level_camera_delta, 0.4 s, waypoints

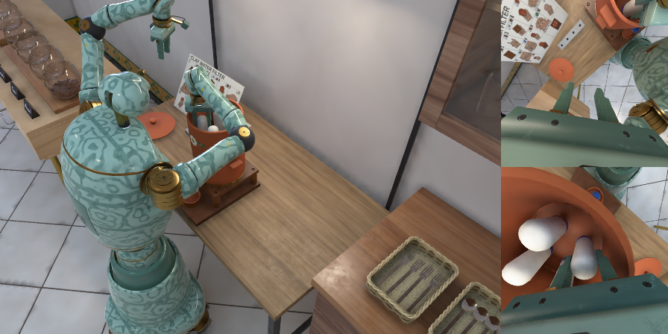R -202 1077 1286, 0 100 0, -100 0 4, 41. L -344 859 1451, -12 99 4, -32 0 -95, 39. Base. Camera 1429, -1 72 70, 100 1 0

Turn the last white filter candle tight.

R499499500501500500515 L499500500 B500500500
